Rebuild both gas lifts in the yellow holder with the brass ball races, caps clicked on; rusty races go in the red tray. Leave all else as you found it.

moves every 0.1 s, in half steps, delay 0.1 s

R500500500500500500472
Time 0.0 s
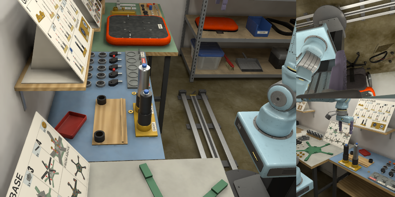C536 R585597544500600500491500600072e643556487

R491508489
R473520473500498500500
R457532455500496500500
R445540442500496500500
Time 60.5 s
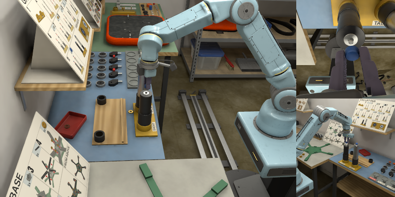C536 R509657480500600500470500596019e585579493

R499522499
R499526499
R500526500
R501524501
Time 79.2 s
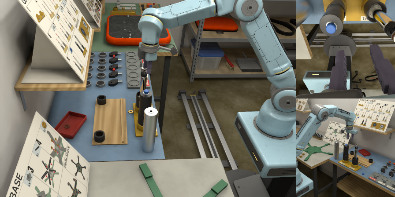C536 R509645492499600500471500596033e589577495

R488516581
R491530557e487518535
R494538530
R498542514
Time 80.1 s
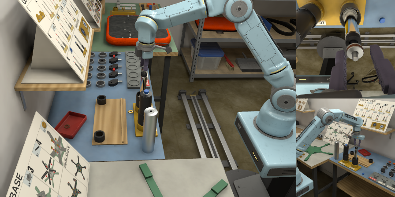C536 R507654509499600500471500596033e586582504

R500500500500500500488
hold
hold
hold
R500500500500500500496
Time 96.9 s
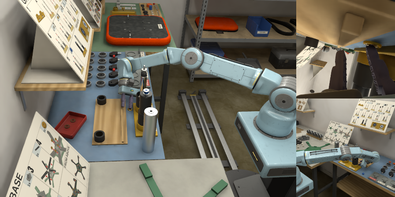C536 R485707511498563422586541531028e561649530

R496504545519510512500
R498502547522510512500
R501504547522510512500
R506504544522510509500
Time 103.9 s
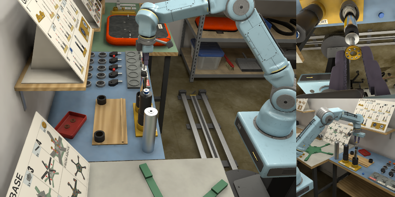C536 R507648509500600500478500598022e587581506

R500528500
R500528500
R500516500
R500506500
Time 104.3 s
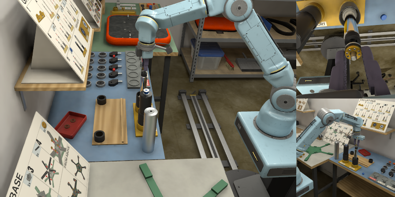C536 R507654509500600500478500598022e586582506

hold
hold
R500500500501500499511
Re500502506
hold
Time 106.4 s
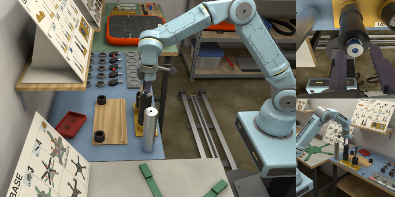C536 R510661479500600500471500596033e584580494

hold
hold
R500500500500500500486
R500500500
hold
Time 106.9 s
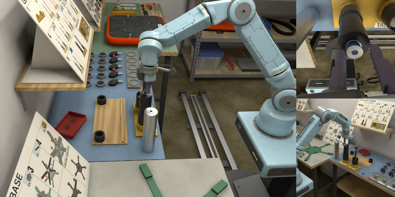C536 R510662479500600500471500596033e584581494

hold
R500496500
R499478504
R498456514500502500495e512492508
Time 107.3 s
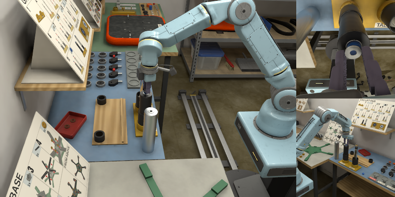C536 R509661479500600500471500596022e584581494

R495446538500504500500
R492444566500504500500
R494448581499506499500
R494452587499506499500
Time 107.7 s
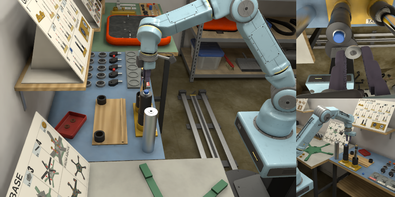C536 R508650487500600500473500596022e587579497

R494466587500506500500
R497482578
R497502554500502500500
R497516527500502500500
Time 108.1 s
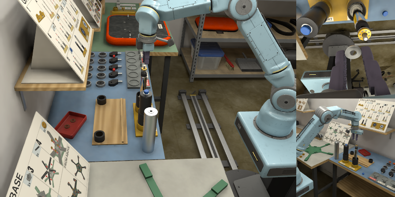C536 R507643506500600500477500597022e588579504

R498514509
R500504503
hold
hold
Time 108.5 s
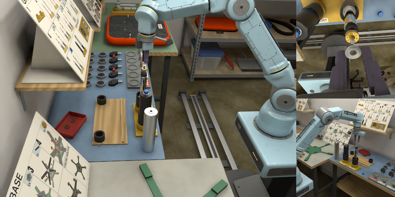C536 R507645509500600500478500597022e587581505

hold
R500512500
R500524500
R500528500
R500526500
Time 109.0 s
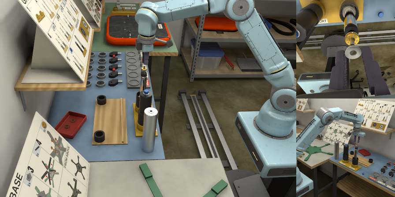C536 R507647509500600500478500597022e587581506

R500526500
R500524500
R500514500
R500504500
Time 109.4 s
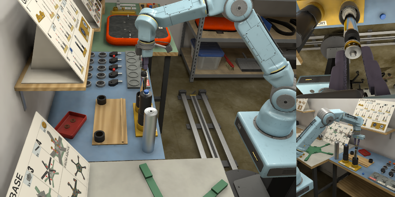C536 R507652509500600500478500597022e586582506

hold
hold
R500500500500500500511
hold
hold
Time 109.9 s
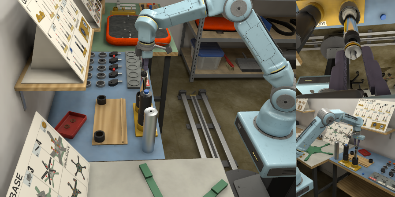C536 R507654509500600500478500597025e586582506

hold
R501486499
R501464496
R502454480
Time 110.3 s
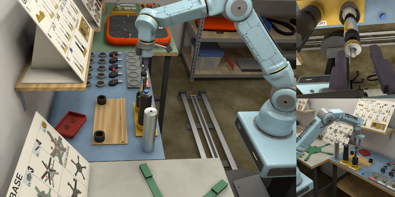C536 R507651509500600500478500598033e586582506

R502462459
R503478435500498500530e506490478
R504496412500496500500
R508510399500496500500
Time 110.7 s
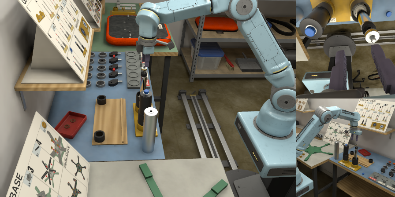C536 R508644498500600500477500597039e588579502

R511518396500496500500
R512522400500496500500
R514522402500496500500
R515520400500496500500
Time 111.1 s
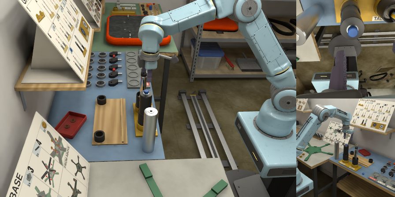C536 R510649476500600500474500596063e588578493

R517520399500496500500
R514522402
R513522412500498500500
R511524432
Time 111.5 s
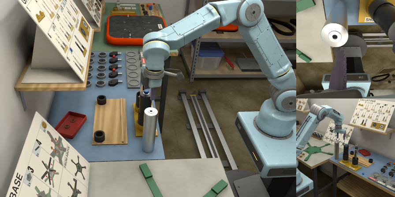C536 R513653454500600500472500596063e586578484

R505530462e487512491
R501524487
R500512497
hold
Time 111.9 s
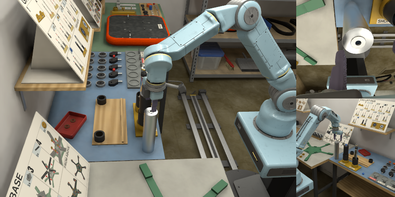C536 R514658447500600500471500596063e584580480

hold
hold
R501514493
R502530489
R501542493
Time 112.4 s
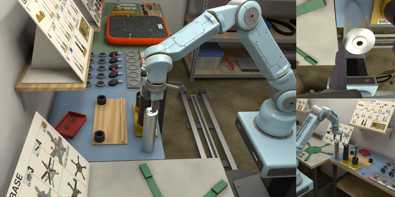C536 R515660446500600500471500596063e583580480

R499546501
R499542504
R499530501
R501514501
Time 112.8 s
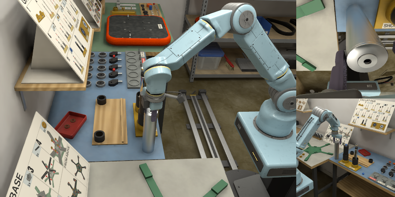C536 R515669445500600500471500596063e580583480

hold
R499500501
hold
hold
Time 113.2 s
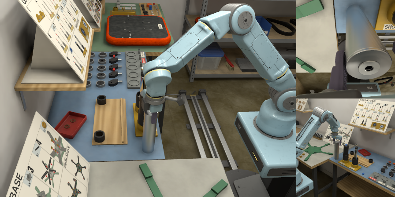C536 R515671445500600500471500596063e579584480

hold
R500500500500500500460
R500500500500500500460
R500500500500500500460
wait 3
R500500500500500500460
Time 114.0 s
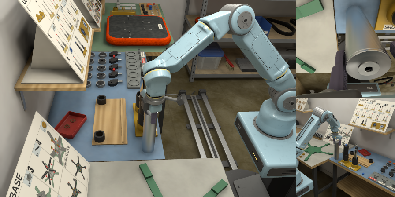C536 R515671445500600500471500596054e579584480

R500500500500500500490
R500500500500500500490
R500500500500500500490
R500484500
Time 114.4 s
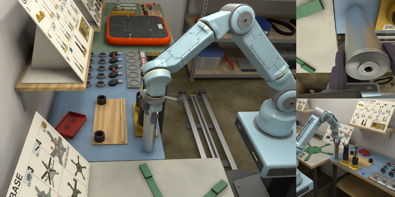C536 R515671446500600500471500596049e579584480

R500458500
R500424500
R500396500
R503386503
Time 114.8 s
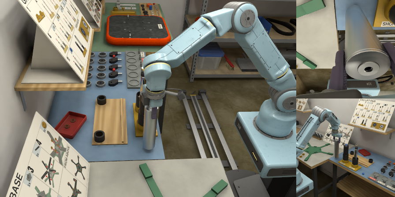C536 R515663446500600500471500596049e582581480

R509388511
R511390521
R516394530
R516398539
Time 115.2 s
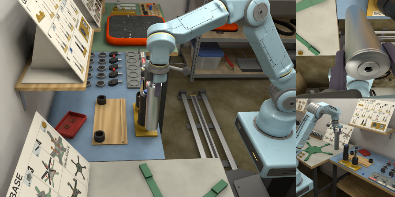C536 R516639448500600500471500596049e590575480

R515400546e531478517
R510406555e524484522
R504412566
R495422577
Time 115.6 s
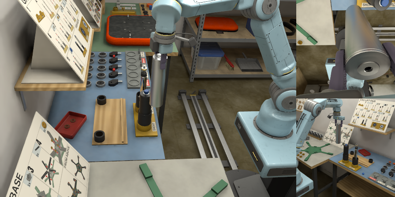C536 R519618458500600500471500596049e597570483

R481440586
R470464592
R461484597
R462498590
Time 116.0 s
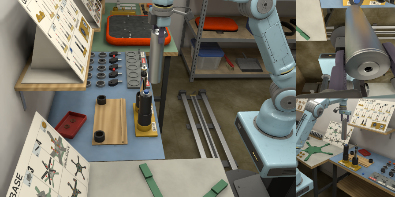C536 R516605476500600500471500596049e595572488

R468506574
R482504546
R494500519
hold
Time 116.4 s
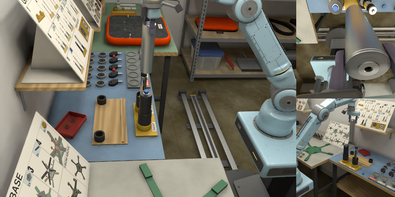C536 R509605491500600500471500596049e588577493

hold
hold
R497490527
R494488554
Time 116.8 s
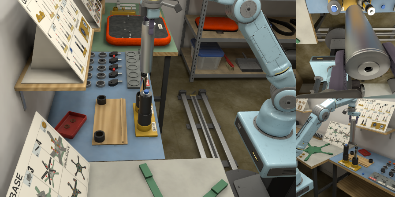C536 R509606492500600500471500596049e587578493

R493500567
R496516558
R497544536
R499570513
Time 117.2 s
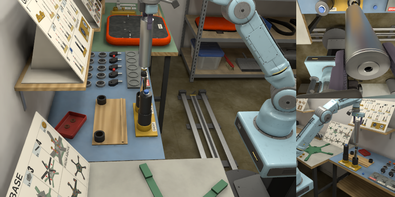C536 R508607505500600500471500596049e585580498

R501586499
R503596497e514494521
R503600500
R503594500
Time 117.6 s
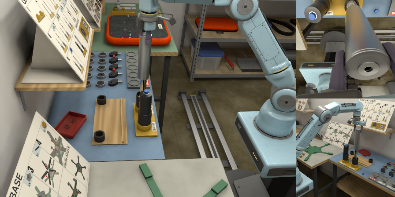C536 R507626506500600500471500596049e589578502

R503576497
R501552499
R501524499
hold
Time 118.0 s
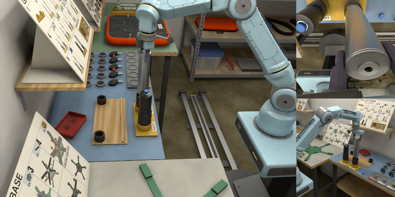C536 R507643506500600500471500596049e588580505

R501496499
hold
hold
R501500501
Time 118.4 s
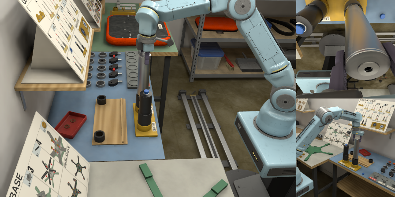C536 R507645506500600500471500596049e588580505

R503506500
R501512499
R500512500
R500506500
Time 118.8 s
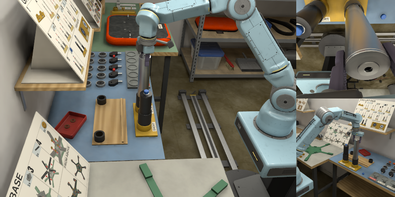C536 R508647506500600500471500596049e588580505

hold
hold
hold
R503506503500484500500
R507514504500470500500
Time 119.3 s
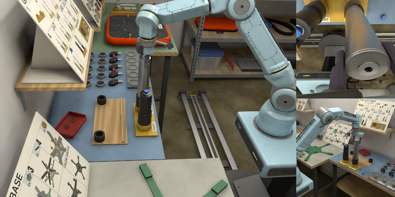C536 R508648506500600500471500596049e588580506

R509512505501464501500
R507504504501468501500
R503502500500496500500
R496502499501524499500
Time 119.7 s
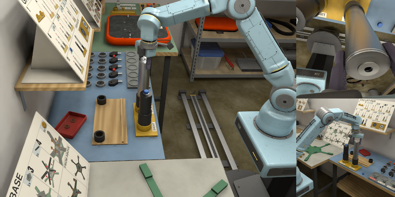C536 R509651507500600500449500586049e588580508

R493502496503534500500
R493500496501532501500
R496500499500522500500
hold
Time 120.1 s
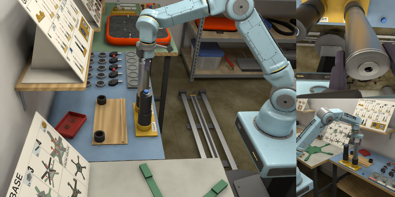C536 R508652506500600500468500595049e587581506

R501496499501500501500
hold
hold
R500508500
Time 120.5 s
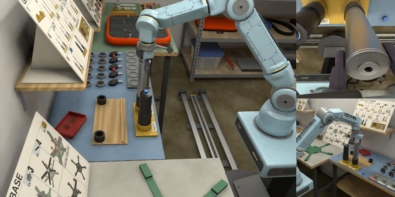C536 R508652506500600500471500596049e587581506

R500518500
R500522500
R500520500
R500518500
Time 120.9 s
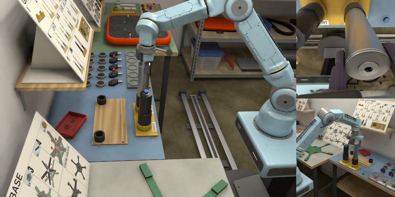C536 R508656506500600500471500596049e586582506

R500516500
R500508500
hold
hold
